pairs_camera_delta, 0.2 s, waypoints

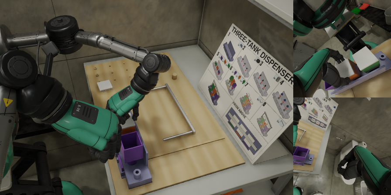R -83 101 488, -1 73 68, 100 3 -1, 0, tips 15 37 123, 18 48 125, 7 44 68, -10 41 61, -22 40 55. L -72 69 776, 2 74 68, 95 -23 22, 51, tips 15 -11 124, 24 -77 125, 7 -77 125, -10 -43 56, -22 -42 51. Base. Camera 729, 0 -73 -68

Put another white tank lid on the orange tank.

R: position x=+0 y=+0 z=+0 thumb thumb_x=+0 thumb_y=+2 thumb_z=-1 index index_x=+0 index_y=+2 index_z=+0 middle middle_x=+0 middle_y=+0 middle_z=+0 ring ring_x=+0 ring_y=+0 ring_z=+0 little little_x=+0 little_y=+0 little_z=+0 | L: position x=+0 y=+0 z=+0 grip=-15 thumb thumb_x=+0 thumb_y=-4 thumb_z=+0 index index_x=+0 index_y=+2 index_z=+0 middle middle_x=+0 middle_y=+2 middle_z=+0 ring ring_x=+0 ring_y=+0 ring_z=+0 little little_x=+0 little_y=+0 little_z=+0 | base forward=+0 left=+0 turn_left=+0.0
